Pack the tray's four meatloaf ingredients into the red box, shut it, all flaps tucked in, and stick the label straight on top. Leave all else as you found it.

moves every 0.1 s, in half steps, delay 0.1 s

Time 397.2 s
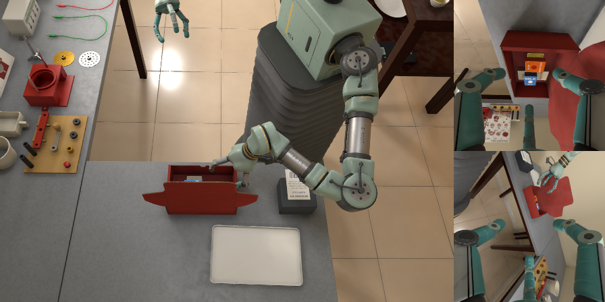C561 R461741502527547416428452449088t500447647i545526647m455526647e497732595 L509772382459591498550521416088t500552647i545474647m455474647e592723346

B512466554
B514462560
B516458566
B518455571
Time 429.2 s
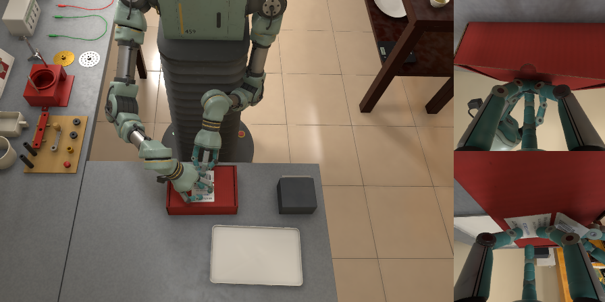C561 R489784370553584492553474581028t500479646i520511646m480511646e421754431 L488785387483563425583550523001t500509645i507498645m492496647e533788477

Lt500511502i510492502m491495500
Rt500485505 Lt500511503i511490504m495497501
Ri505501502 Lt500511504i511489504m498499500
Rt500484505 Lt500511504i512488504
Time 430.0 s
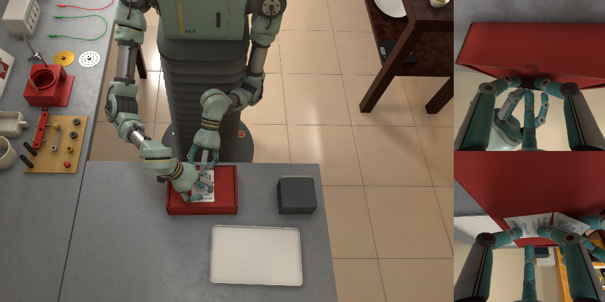C561 R489784370553584492553474581029t500478646i521511647m480511646e421754431 L487784388482563424583551523026t500520647i521486648m484491647e532788477

Ri503502501 L504494502t500496499i493506497m505503498e508498490
Ri503502502 L502494502t500493497i493505496m507504497
L500494504
Rt500485504 L496492506t500493497i496502498
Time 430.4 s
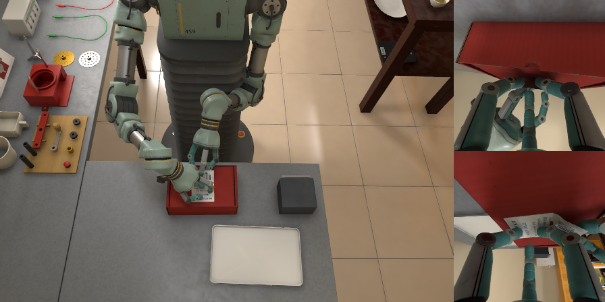C561 R489784370553584492553474581029t500478646i521511647m480511646e421754431 L487784388482563424583551523018t500520647i515491645m488493645e533788476

Ri502502501 L494492508t500494498i498501500m501500500
Rt500486504 L494492512i499500500e500498496
L494492522t500494498i501499501m499499501e504502500
Ri503501501 L495492534t500494498m498499501e510504506
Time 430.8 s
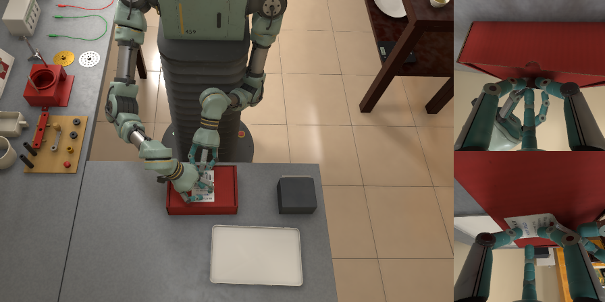C561 R489784370553585492553474581029t500478646i520512647m480511646e421754431 L487783388483563424583550523015t500520648i513493645m491494644e533788476

L503488544502502500500t500495498i502499501m497498502e510506514
Ri503499501 L515478550504506500500t500500498i507496501m491495502
R500512504i502498501 L539470539508510498500t500512500i512493501m486492502
R498510502 L566460521514518496500t500515500i512493501m485492501
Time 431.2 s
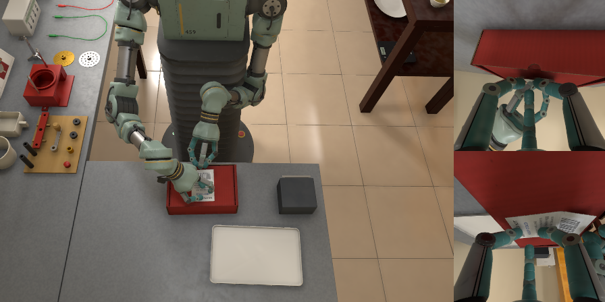C561 R489784370553584492553474581030t500478646i520513647m480511646e421754431 L487782395481564425584550522017t500517646i515491645m488493646e535789478

R498504502 L580452505518524496500i509495501
R498494502t500488504i501499500 L582450499518524496500t500505500
R498484504 L576454501518524496500e489480444
R496482514t500491502i499500499 L566458503516522496500m499499500e519476432
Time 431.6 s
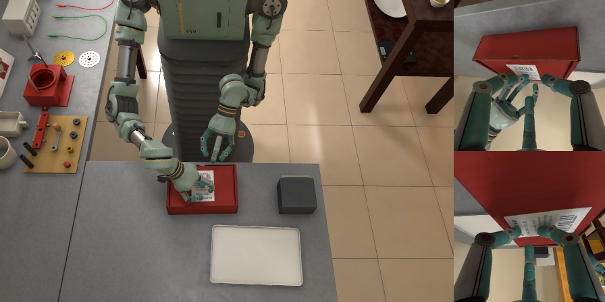C561 R489784370553585493553474581032t500475647i521511648m480511646e421754430 L500774397474571435587547516046t500531646i527485647m474485647e533788475

R498486528t500496501 L560460503514520496500e575472421
R499490538t500505498 L558462503512518496500e631462418
R501494542t500510498i499500500 L556462505512516496500e661450423
R501500544t500509498 L554466507512516498500e657440435
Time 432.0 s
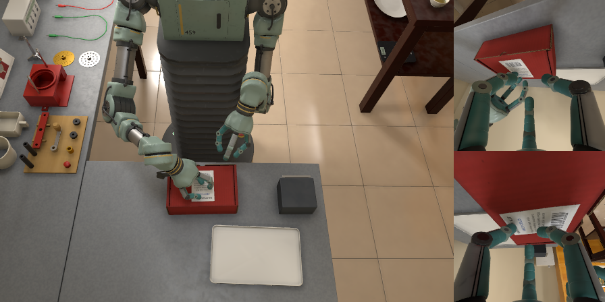C561 R489782373553585493553474581036t500467649i520511647m480511646e418754431 L511767397467577445589544509047t500532647i527484647m473484647e544783462

R501510538t500506498 L542474507510512500500e615448458
R500520524 Le558470479
R498522510 L504492504
R496518502 L496496502502502500500
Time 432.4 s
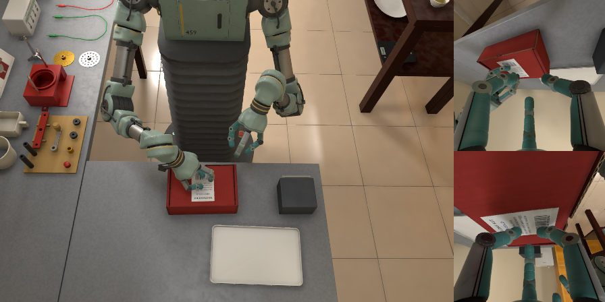C561 R489784380552585493553474581030t500477647i520511647m480511646e415758435 L519763398464580452590543505047t500532647i527484647m473484647e568774453

R498516502
R498514504
Rt500497502 L500498502
Ri502499500
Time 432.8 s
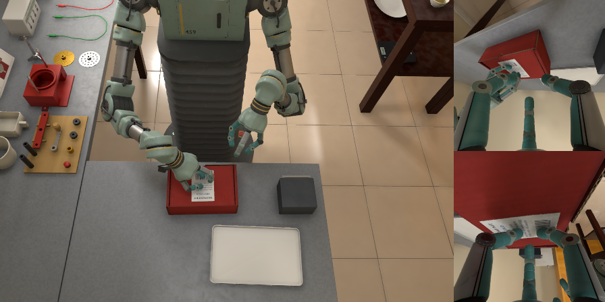C561 R489785379553584492553474581027t500480645i518512646m480511646e416759435 L519763398464581453590543505047t500532647i527484647m473484647e569773453

hold
Rt500495503
Rt500494503i503498500
Ri503498501
Rt500493503i503499501
Rt500492503
L498498502
Rt500491503i503500501
Rt500491504
Rt500490504i504500502
L498496500
